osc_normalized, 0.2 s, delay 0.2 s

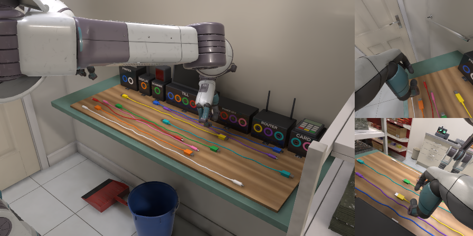R 698 -254 67, 3 -26 -96, -99 -16 2, 17, tips 24 32 133, 25 85 135, 8 54 93. L 559 331 150, 28 4 -96, 9 -100 -2, 11, tips 24 -36 133, 26 -81 135, 8 -54 93. Base. Camera -223 -839 730, 66 55 -51, 64 -77 0

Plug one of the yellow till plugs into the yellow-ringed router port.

[0.028, -0.107, -0.132, 0.000, -0.001, -0.008, 0.71, 0.000, 0.000, 0.000, 0.000, 0.000, 0.000, 0.000, 0.000, 0.000, 0.000, 0.000, 0.000, 0.000, 0.000, 0.000, 0.81, 0.000, 0.000, 0.000, 0.000, 0.000, 0.000, 0.000, 0.000, 0.000, 0.000, 0.000, 0.000]
